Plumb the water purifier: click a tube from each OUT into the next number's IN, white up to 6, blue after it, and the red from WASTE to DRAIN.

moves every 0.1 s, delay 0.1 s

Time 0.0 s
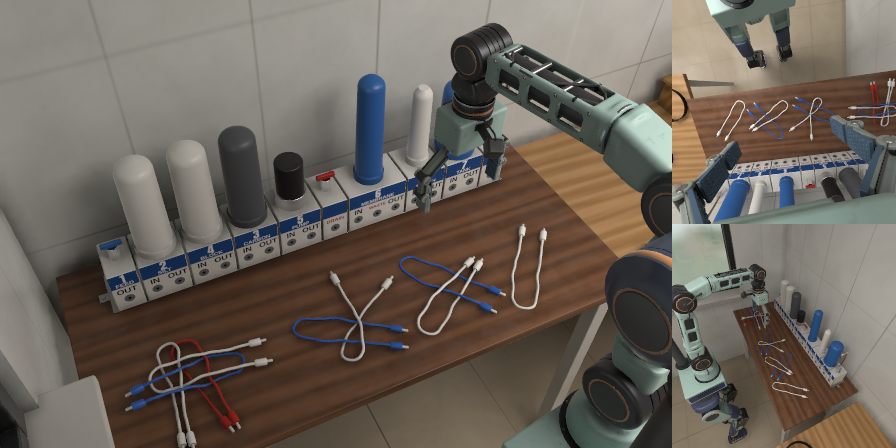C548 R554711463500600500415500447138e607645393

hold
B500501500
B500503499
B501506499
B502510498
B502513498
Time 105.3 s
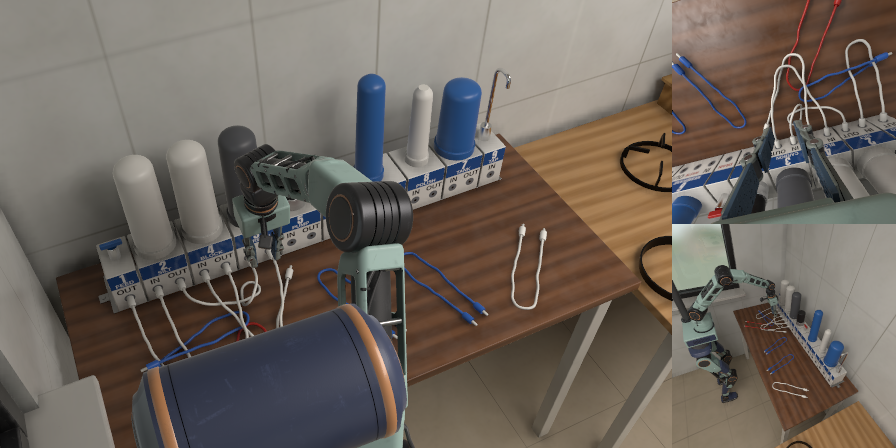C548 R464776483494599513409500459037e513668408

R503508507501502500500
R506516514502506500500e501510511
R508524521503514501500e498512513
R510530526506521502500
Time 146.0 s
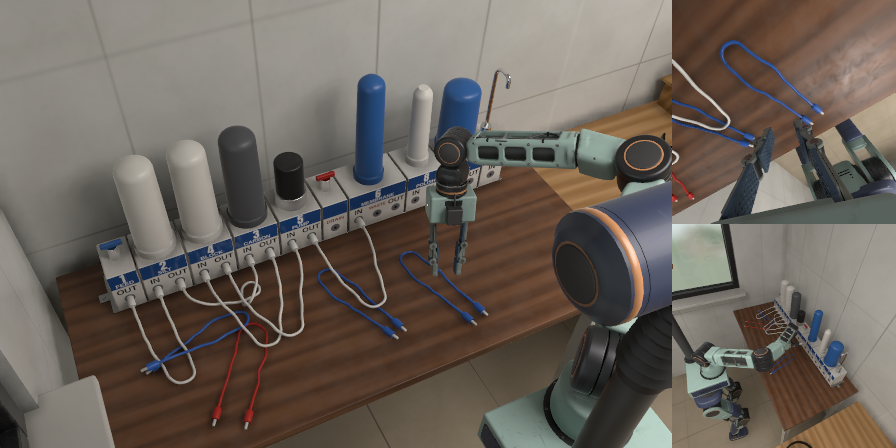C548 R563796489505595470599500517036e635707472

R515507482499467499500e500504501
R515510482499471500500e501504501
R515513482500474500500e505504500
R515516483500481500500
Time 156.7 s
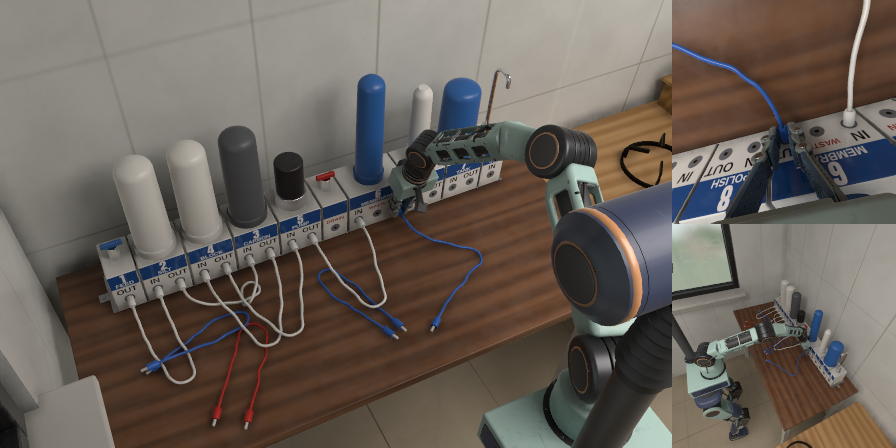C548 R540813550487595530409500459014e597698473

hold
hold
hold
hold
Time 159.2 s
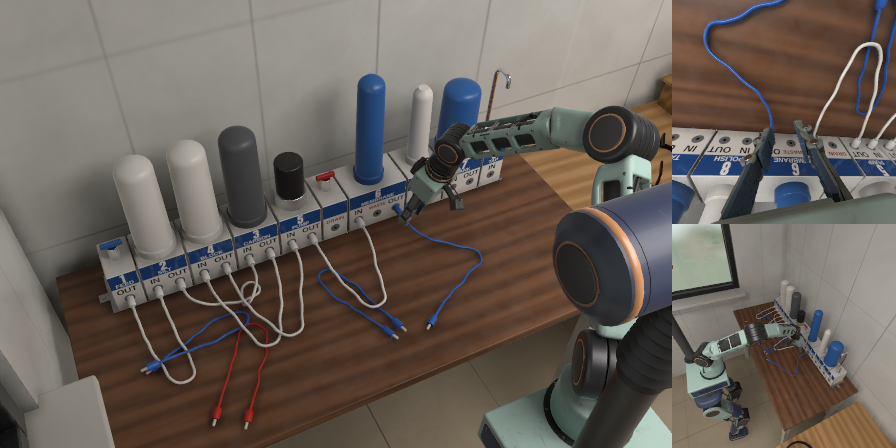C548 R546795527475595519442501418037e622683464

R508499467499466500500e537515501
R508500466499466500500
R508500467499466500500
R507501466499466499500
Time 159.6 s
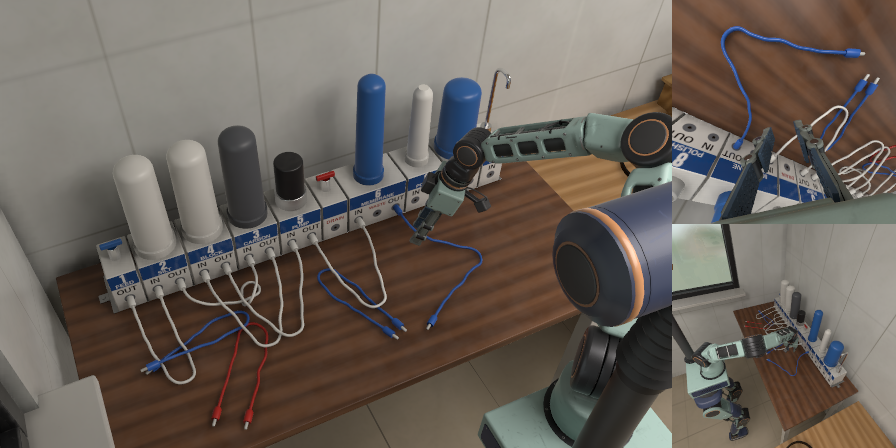C548 R549795512469595504490501401037e636689463

R507502466499466499500
R507503467499466499500
R507504467499466500500e512518505
R506505467499467500500e509518506
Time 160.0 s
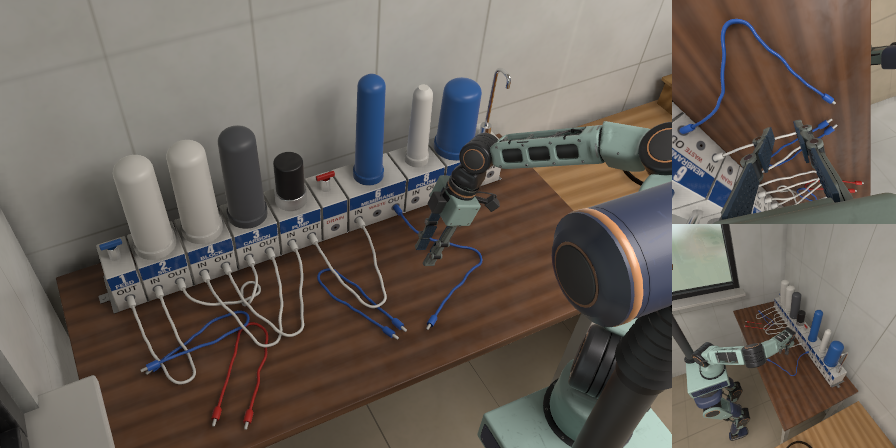C548 R552795497472595488541501409037e642695465

R506507468499468499500
R506511468500469499500
R505514471500474500500
R505516474499481500500
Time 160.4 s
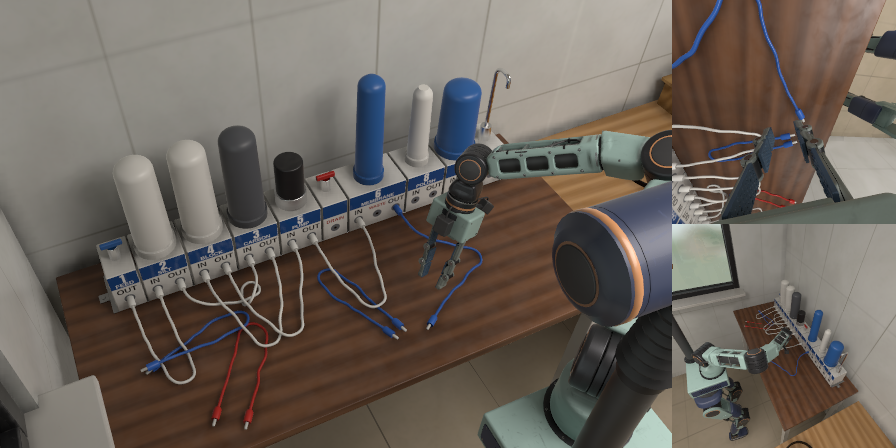C548 R555799483481595476578500438037e643700467

R504518479499489500500
R503517487500495500500
R502512494
R500506498e501506502
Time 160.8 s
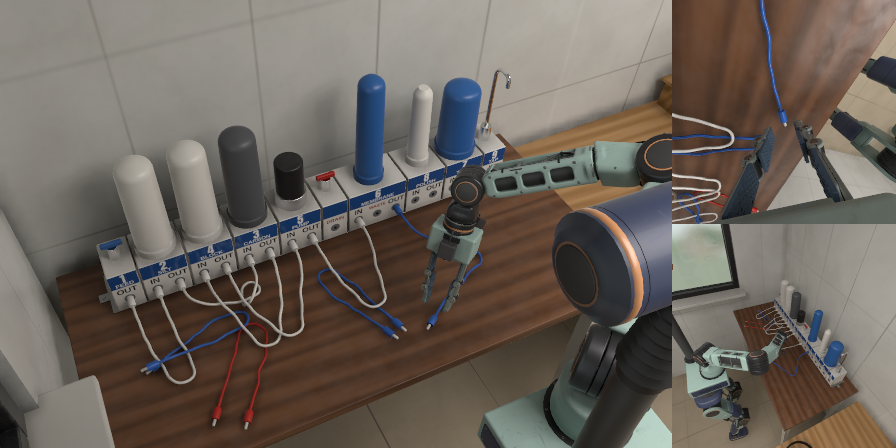C548 R556806476484595473587500450037e642702468

hold
hold
hold
hold
R499507501
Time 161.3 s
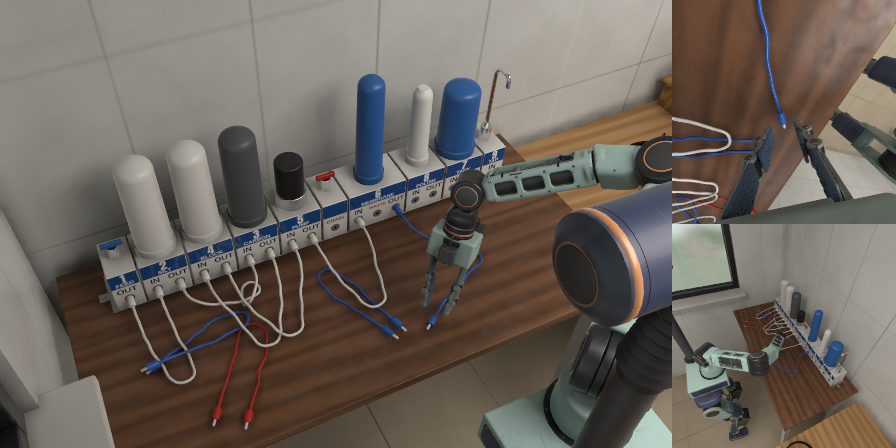C548 R556807475484595473587500450037e643704468

R499515501500501500500
R498520500500501499500
R498521500501501499500
R499518500501501500500
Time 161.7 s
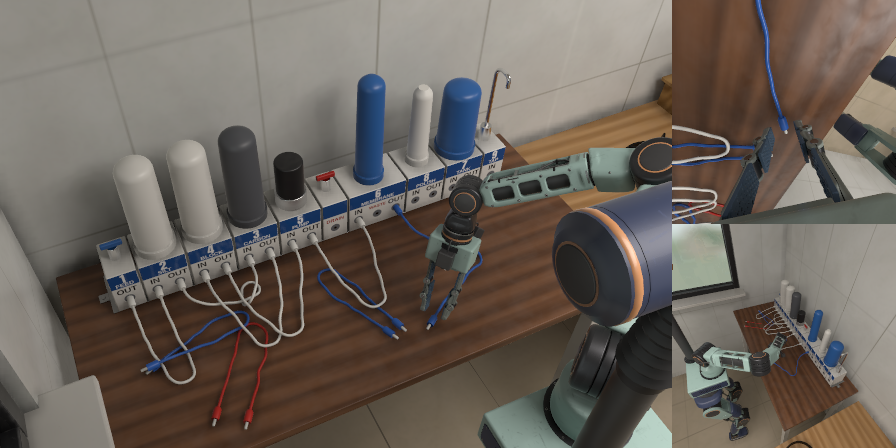C548 R555814475485595473586499449037e640707471

R500515500
R500510501
R500506501
R500503500
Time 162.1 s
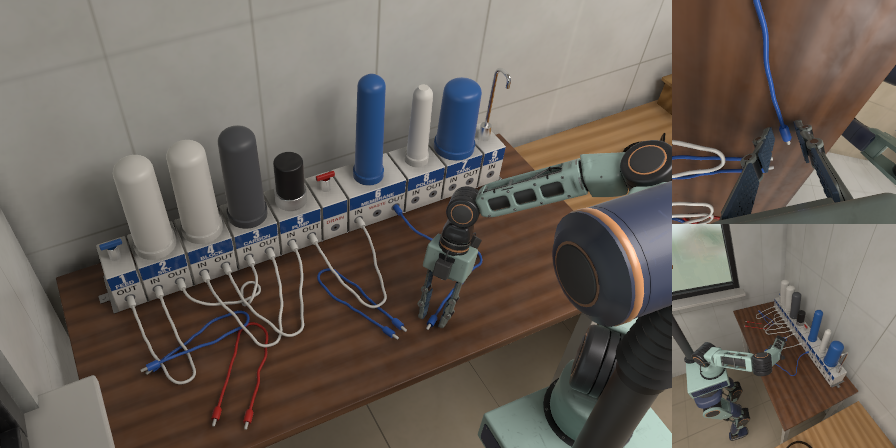C548 R555820476485595474586500449037e639709472

hold
hold
hold
R500502500500500500490
R500502500500500500490
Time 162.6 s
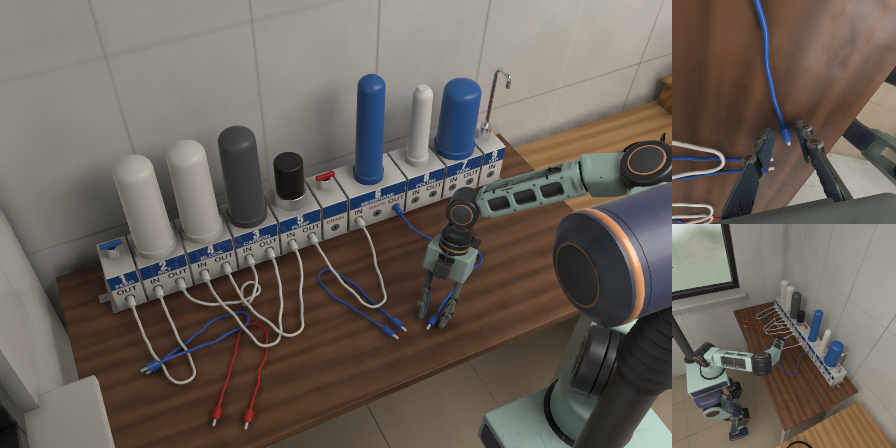C548 R555820476485595474586500449036e639709472

R500502500500500500490
R500501500500500500471
hold
R500501500
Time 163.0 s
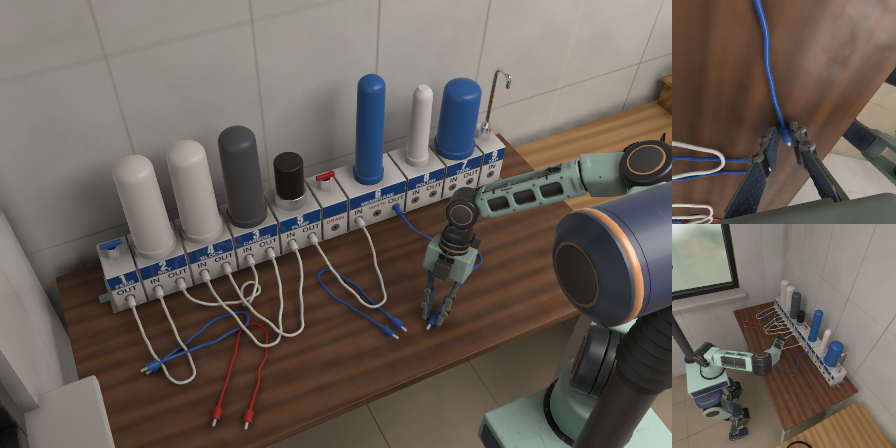C548 R555820476485596474586500449015e639709472

hold
hold
hold
hold
R500489500
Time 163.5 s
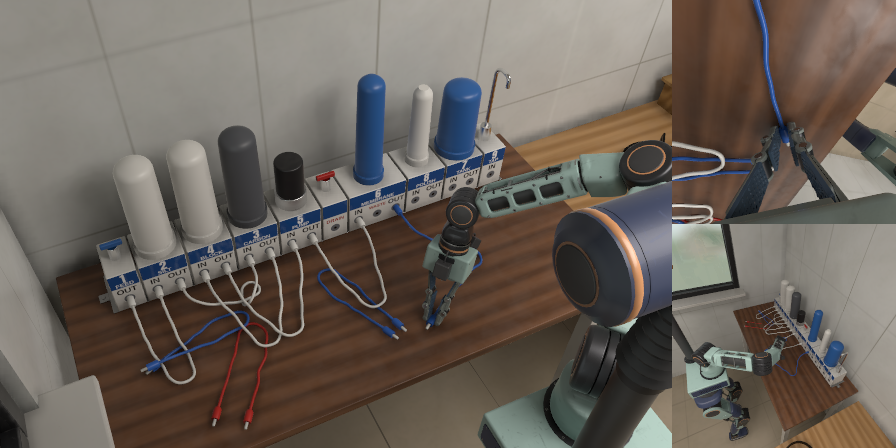C548 R555820476485595474586500449014e639709472

R500476501500501500500e507489494
R503463507500505500500
R506456513499511500500
R508460519499518500500
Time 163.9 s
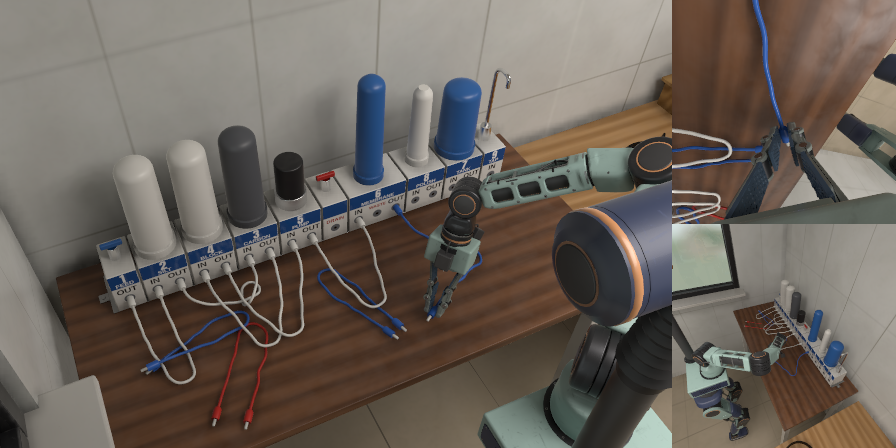C548 R556808478483596476583500444014e643701467

R509469523500523500500
R511477528500527500500e514484484
R512483530500527500500
R512488531500527501500
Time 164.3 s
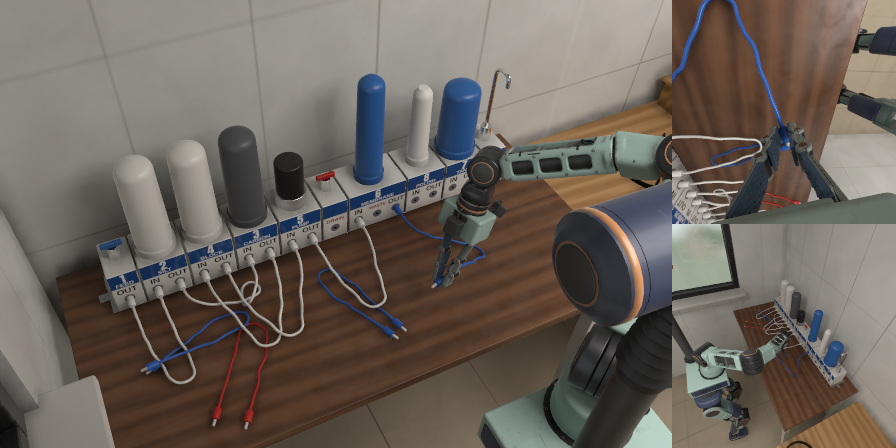C548 R561795489476595483557500418014e649693460

R512492531500526500500
R513495532500527500500
R512498533501526500500
R512499532501526500500
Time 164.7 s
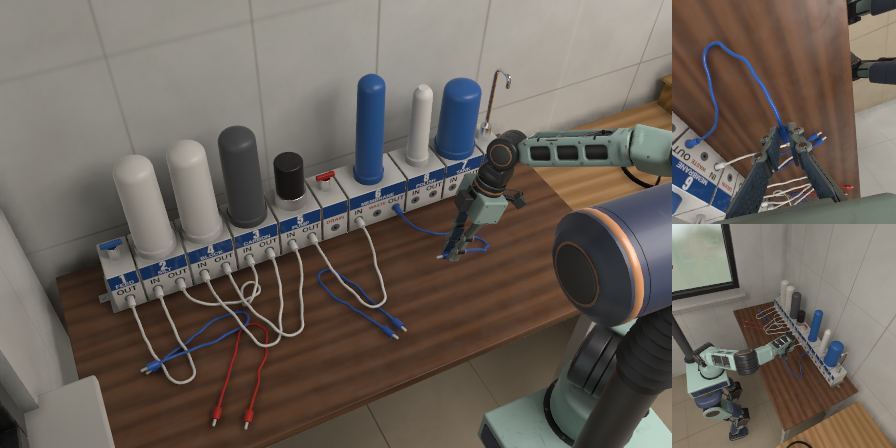C548 R566792503470595494520500402014e650689456

R512499532501526500500e496493497
R512500533500527500500e494494499
R512500533500527500500e490492500
R511500532501526500500e488492501
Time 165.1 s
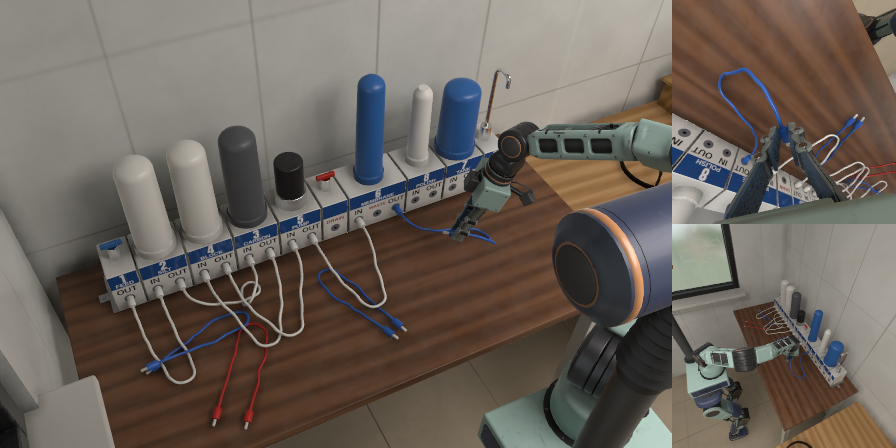C548 R572791517470595506479499402014e647686456

R511500532501526499500e486493502
R512502533501527499500
R512504533501527500500
R511506532501526500500
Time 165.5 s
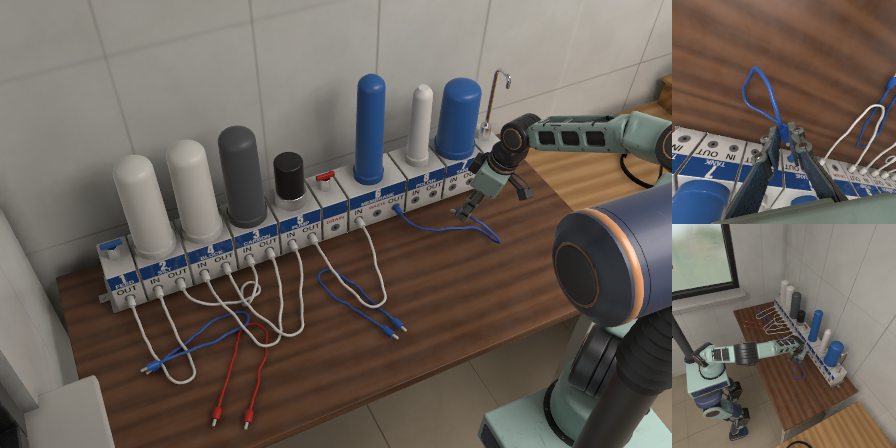C548 R577792531475595517442500418014e641684458

R511509532500527500500
R510515533500526500500
R510521534501524499500
R506527533501517499500
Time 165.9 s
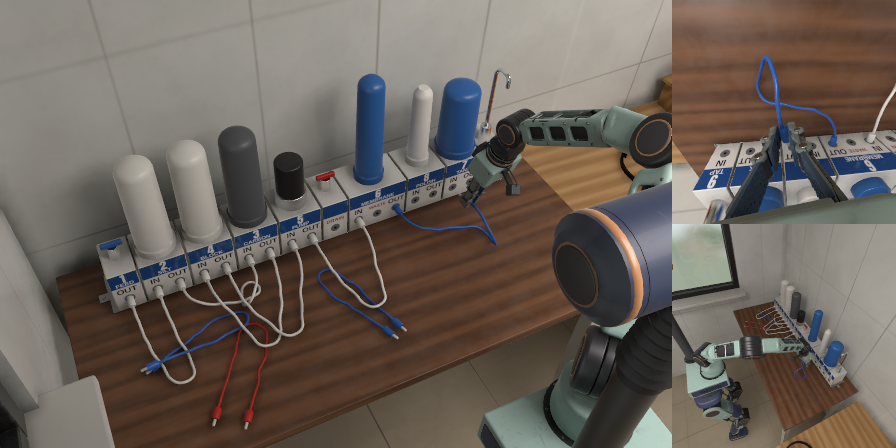C548 R582798546484595525415499447014e631687464

R502530530501510500500
R498528525
R494522518
R494515513501500499500
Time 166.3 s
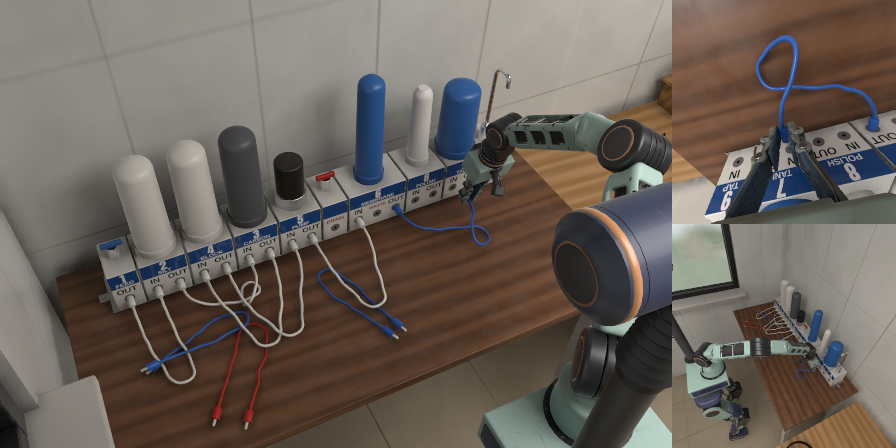C548 R583809558487595527409499459014e625699472

R495508510
R497503505
hold
hold
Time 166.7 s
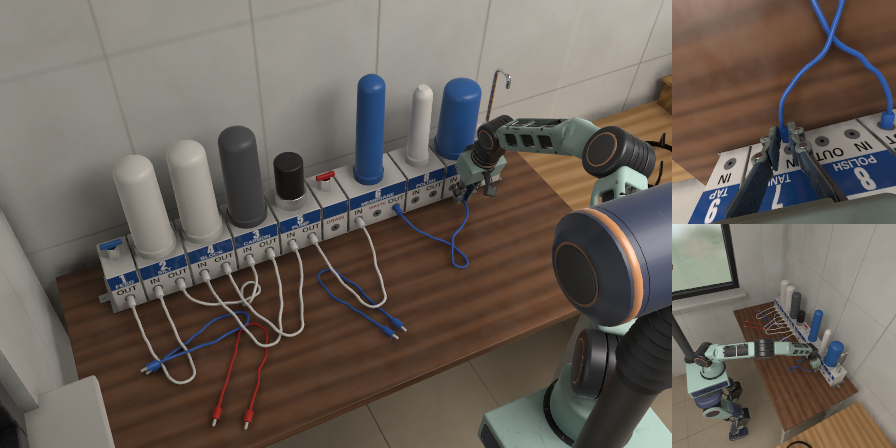C548 R581813562488595528409501459014e623702474

hold
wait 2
R499499502
R498499505
R497500505e501507503
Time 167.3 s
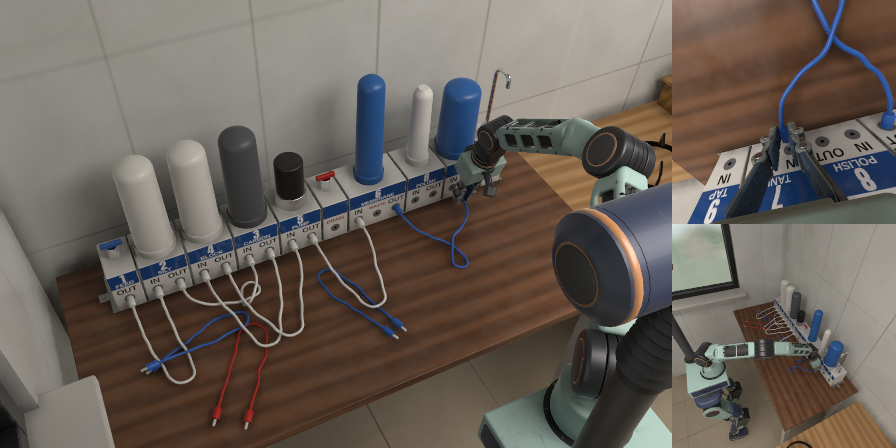C548 R581812562488595528409500459014e623702474

R498500504e502506502
R499499504e500503501
R498499503e498502501
R497499504
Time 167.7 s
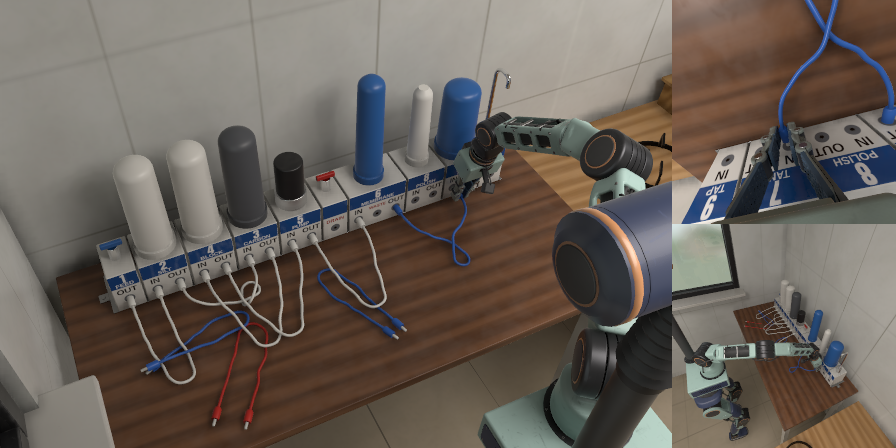C548 R580812564488595528409500459014e623704475

R498499505
hold
hold
R497499506
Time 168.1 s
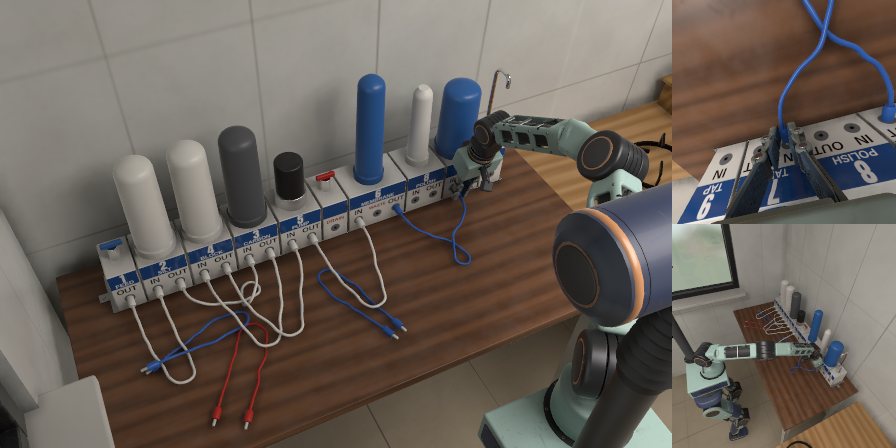C548 R579812565488596527409500459014e622705475

R496498509502500501500
R495498511
R495497512503500501500
R494496514504500502500
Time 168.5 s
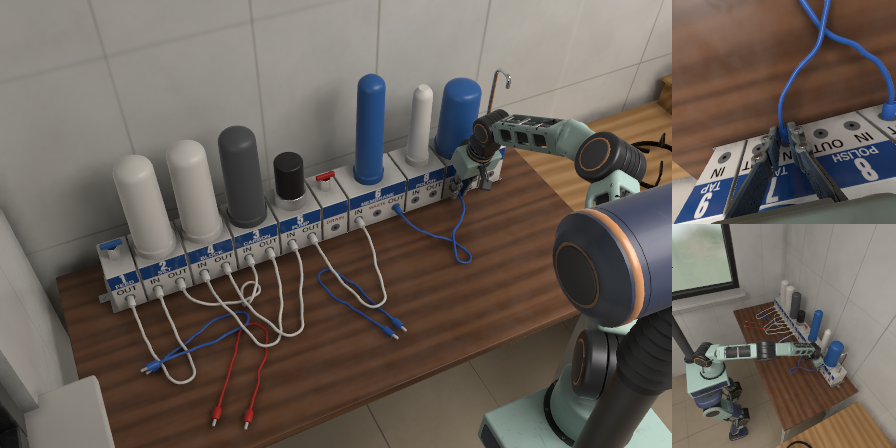C548 R579812566488596527409500459014e621707476

R494496514504500502500
hold
R495495512
R497496507
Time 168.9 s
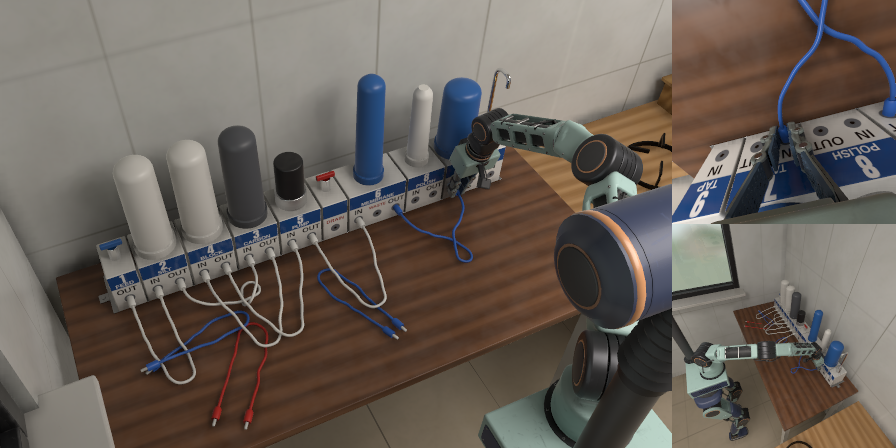C548 R578813567488595527409500459015e620708476

R499496503503500501500
R500497501501500500500
R501497499
R501497498
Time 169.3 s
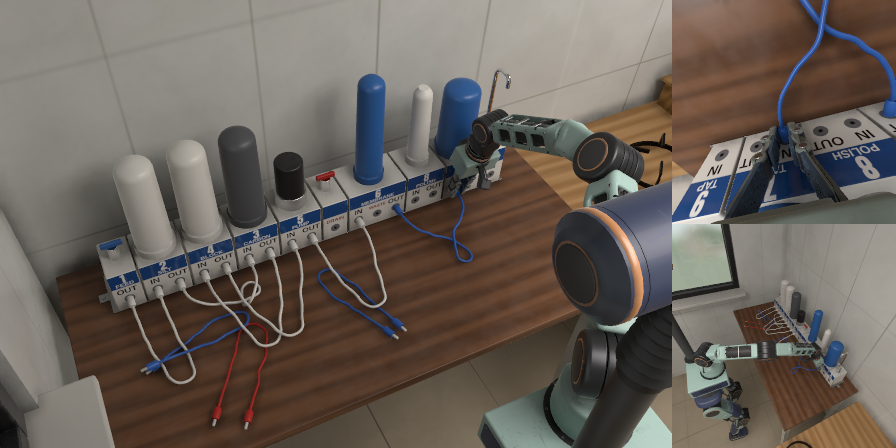C548 R578813567488595528409500459014e621707476

hold
hold
R500498500
R500499502499500500522
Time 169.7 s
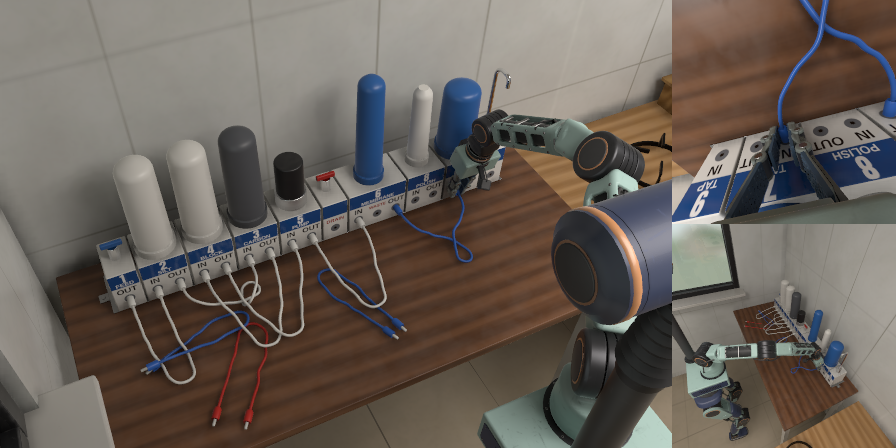C548 R578813567488595528409500459014e621707476

hold
R500500501
hold
R500498499
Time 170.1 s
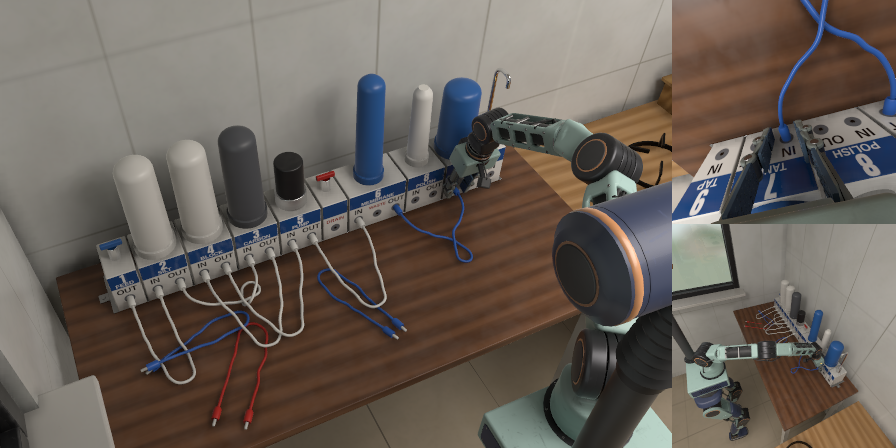C548 R578812568488595528409500459037e620708476

R501489494
R501479487501499500500
R496470475501494500500
R490467467500487500500
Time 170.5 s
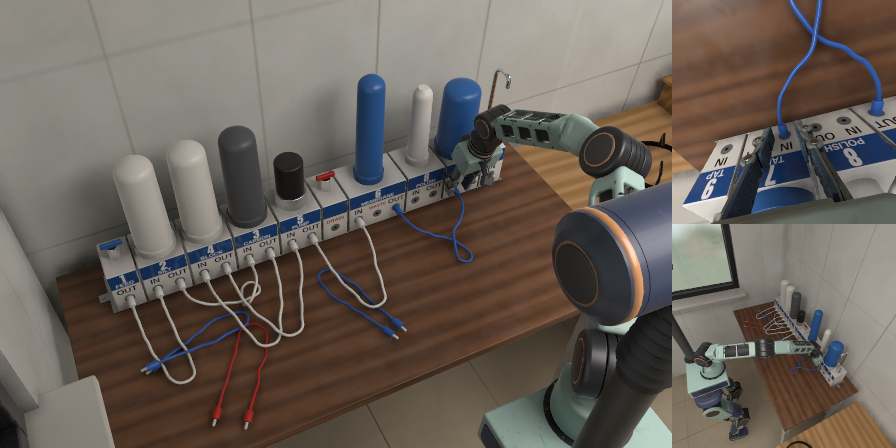C548 R577804562487595528410501456037e623698472

R488472466499477500500
R488482470499470500500e527495491
R488489472499466500500e527505495
R488492474499466500500e522510498
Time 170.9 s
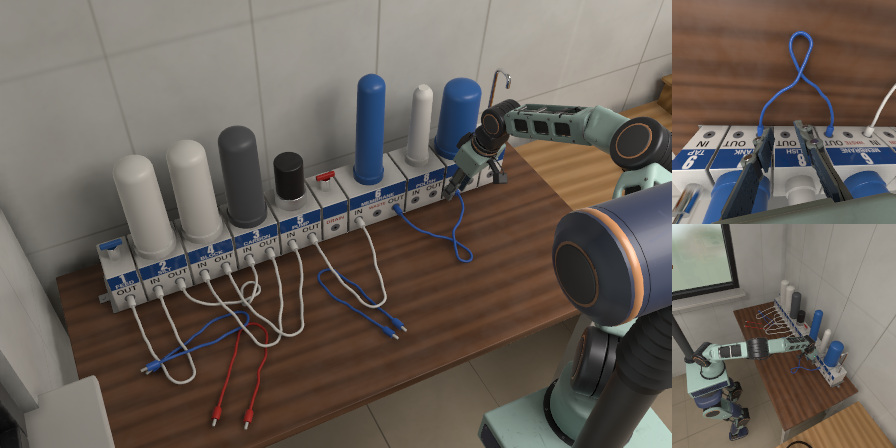C548 R572795548477595521436501424037e633692467

R487494473499465500500
R488496473499466500500
R487498473499466500500
R487499474499466500500
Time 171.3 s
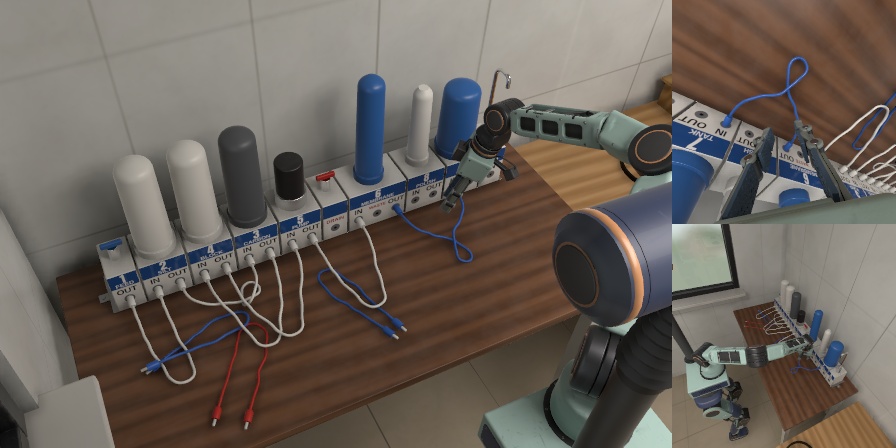C548 R566793537470595506482501402037e639697467

R487500474499466500500
R487500475500467500500e500515507
R486500473500466500500
R486500473499466500500
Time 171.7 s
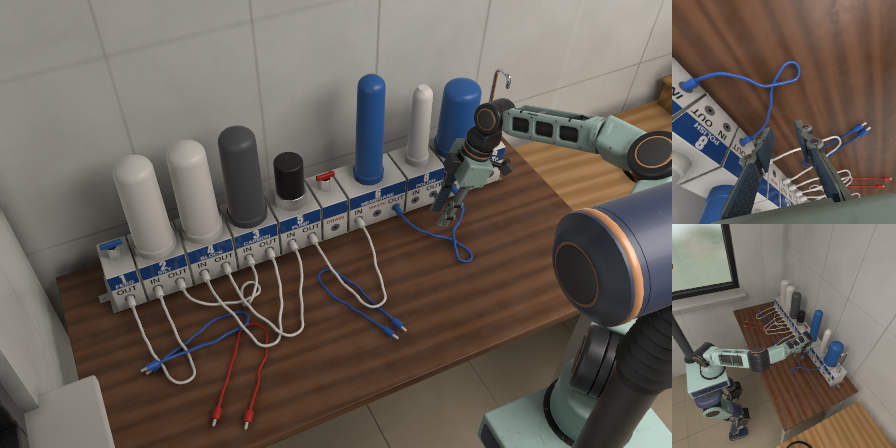C548 R560792525471595490533501406037e639703470

R486500474499467500500
R486501473500467500500
R485500472500466500500e485509508
R486500473500466499500e483509508
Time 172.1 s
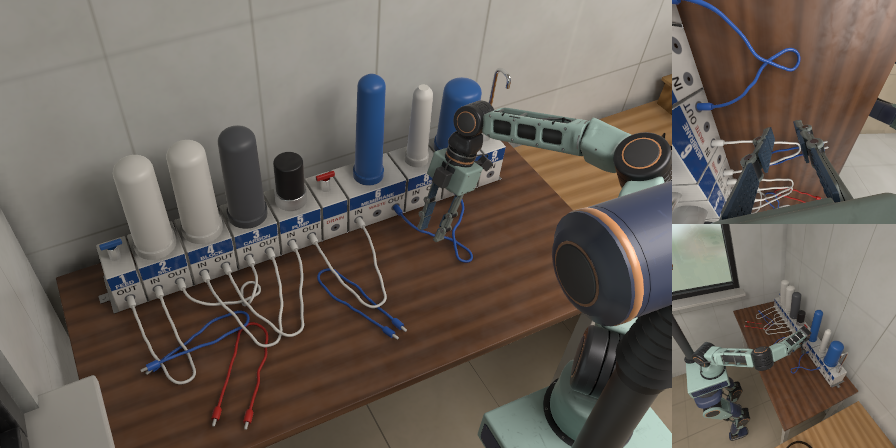C548 R554792513479595477575500434037e633706473

R486501473499466499500
R485501472499466500500
R485502473500467500500
R485503472500467500500
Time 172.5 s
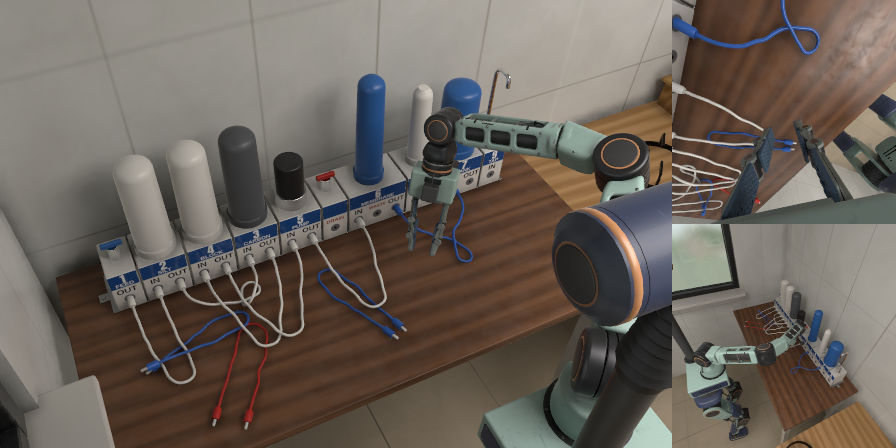C548 R548793501494595470598500480037e624708476

R485504473500467500500e478506505
R486506472500467500500e478507505
R486508472499467500500e477507504
R486509472499467500500e475505503
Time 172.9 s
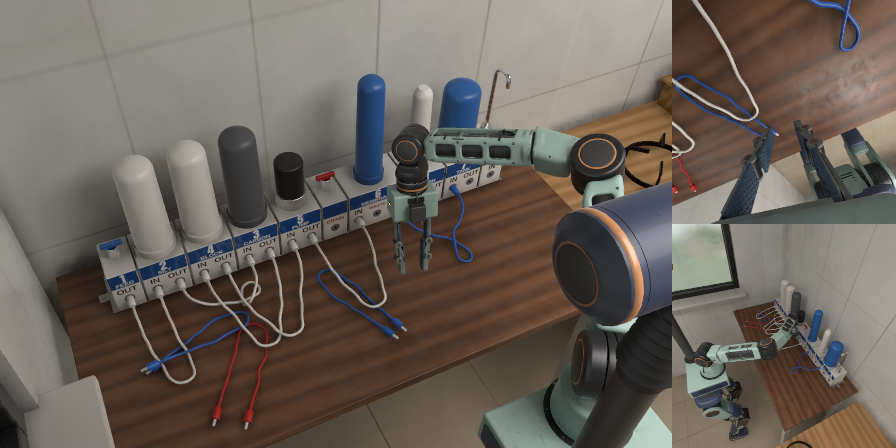C548 R541795489509595471595500531037e614710478

R486513472500470500500e476506502
R486516471500474500500e478508502
R488518474500482500500
R490518479500490500500
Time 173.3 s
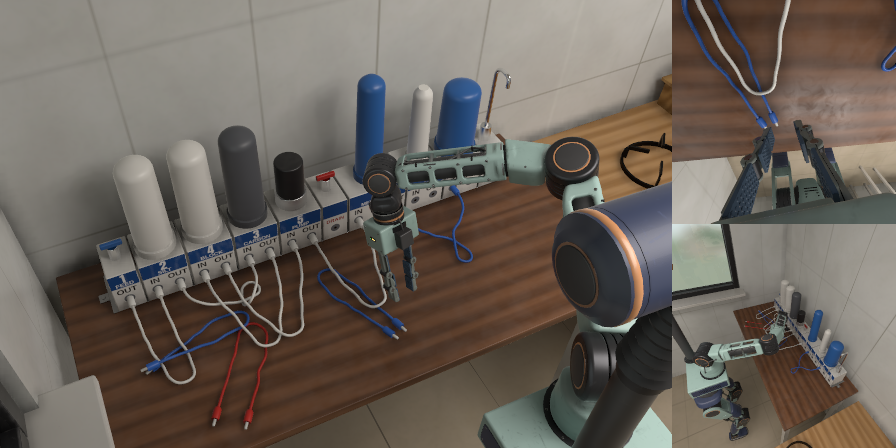C548 R535802477520595476576500565037e605713479

R494515487
R497512494
R499507498
hold
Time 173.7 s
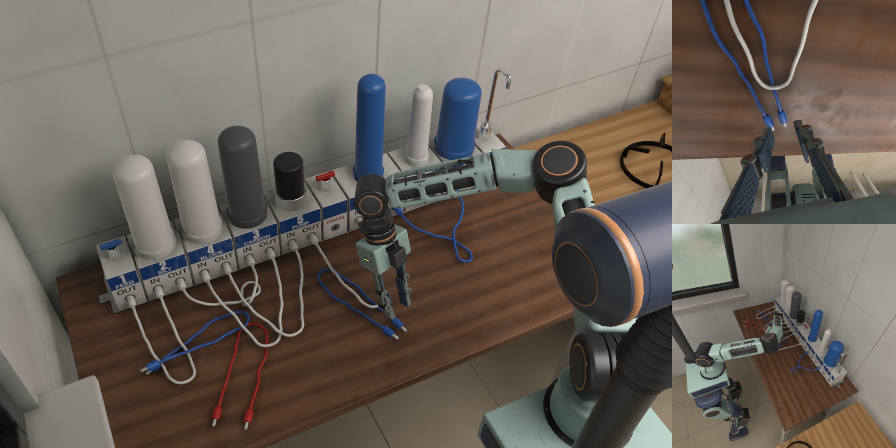C548 R533807473521595477574500567037e602716479

hold
hold
hold
R501507501500500500490
R502515502
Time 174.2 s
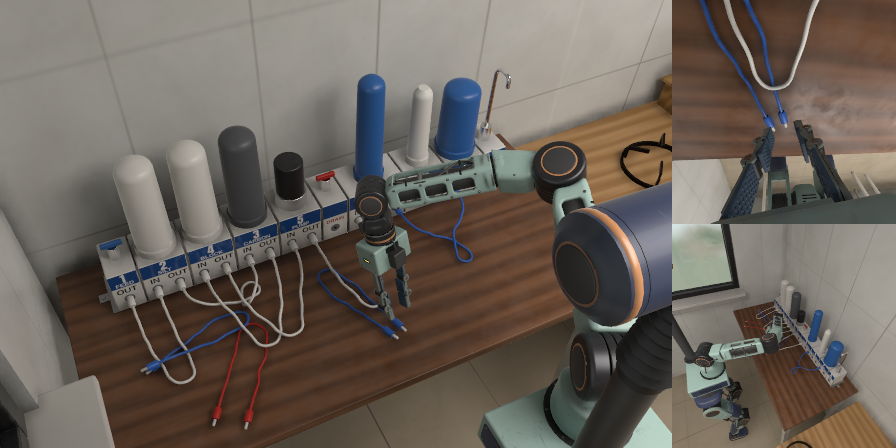C548 R533808473521595477574500567036e602716479

R502520502500501500500
R502521501
R501519501500501500500e499512502
R501515501e499512502
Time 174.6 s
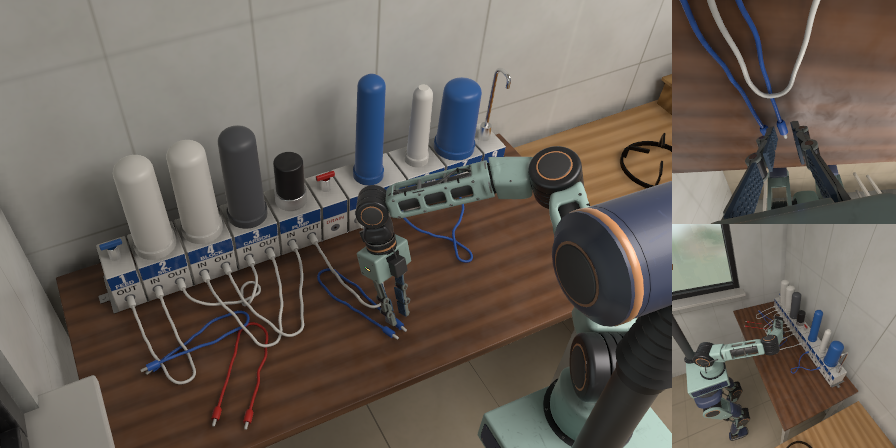C548 R534817474521595476575500566027e602721480

R500510500
R500506500
R500503500
hold
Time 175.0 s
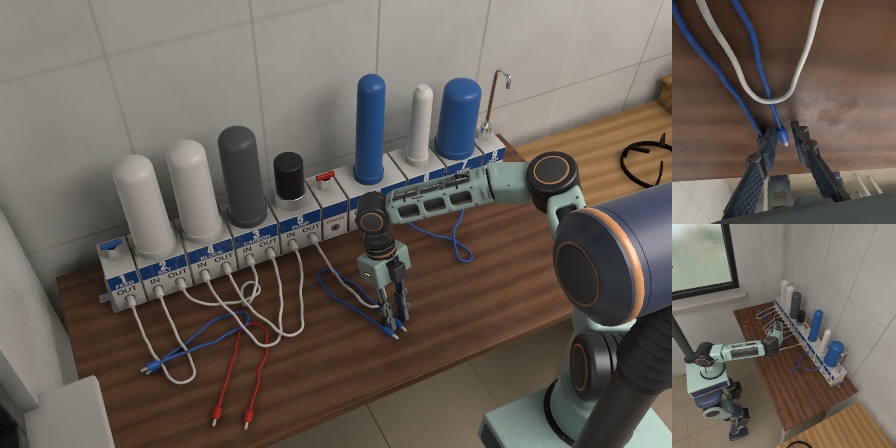C548 R534820474521595476575500566027e602723480

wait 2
R500501500500500500490
R500501500500500500490
R500501500500500500490
R500501501500500500480
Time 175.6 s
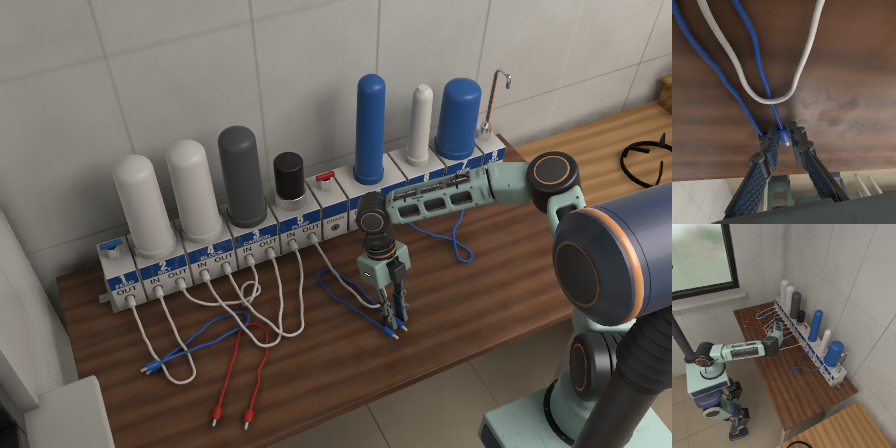C548 R534820474520595476575500566016e602723480

hold
hold
hold
hold
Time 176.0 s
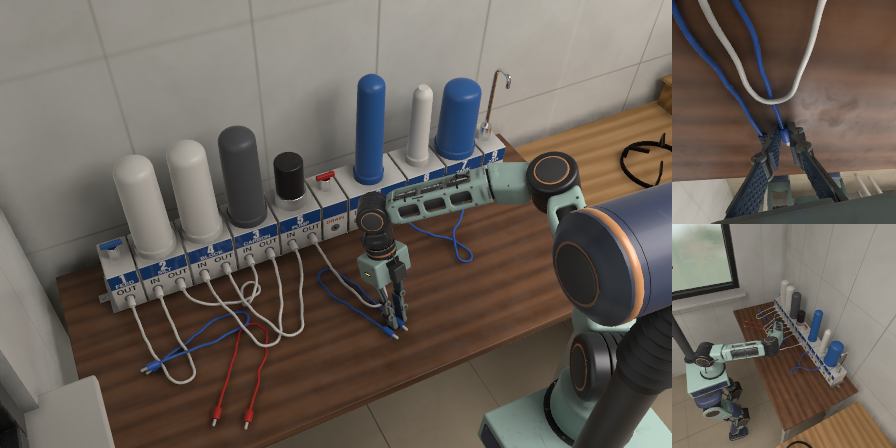C548 R534820474520595476575500566015e602723480

hold
hold
R501488501
R502474502
R508461509500503500500e512479497
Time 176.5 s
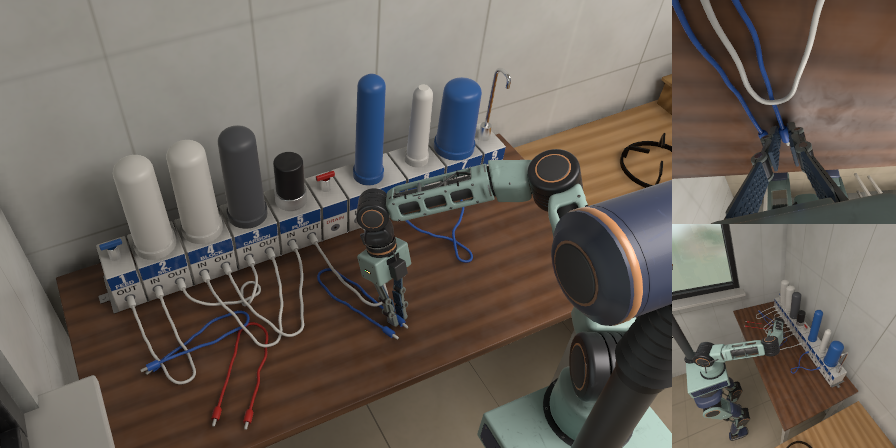C548 R534814475520595477575500566014e603719480

R514453518500507499500e520477496
R521449527499516499500e526477495
R525451531499524500500
R526455534499531500500
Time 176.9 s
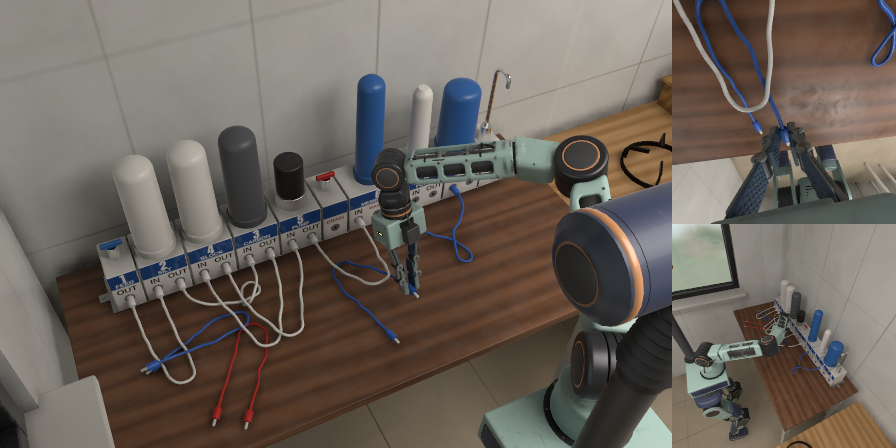C548 R543793485514595472589500547014e615709477

R526460533500534500500
R526462532499534499500
R526461532498534499500e525487490
R524461530497534500500
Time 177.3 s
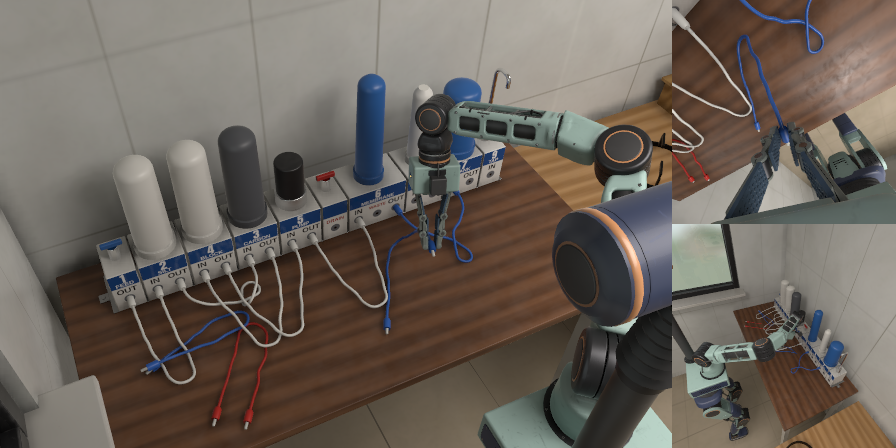C548 R555775500498594467600500495014e627700472

R524459528496534501500
R524455526495535501500
R523453523495535502500
R521453519495535504500
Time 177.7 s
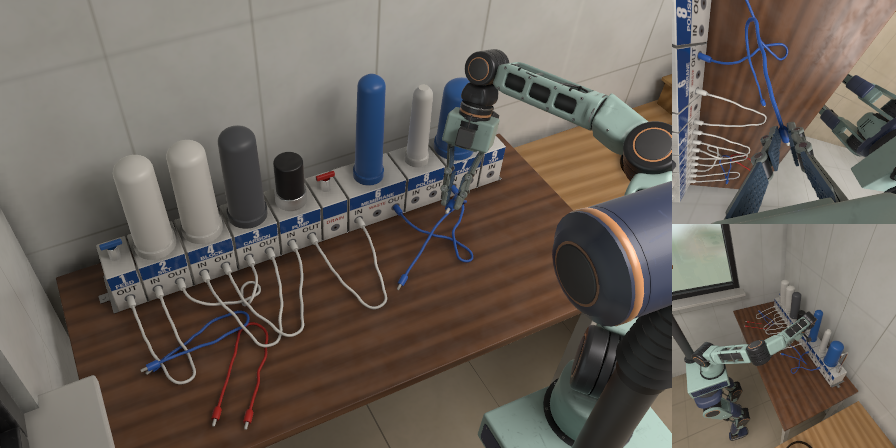C548 R565756511478592467584500445014e636693466

R519452516495534505500e523485481
R518449513495534505500
R516448510496535505500
R515447507498535504500
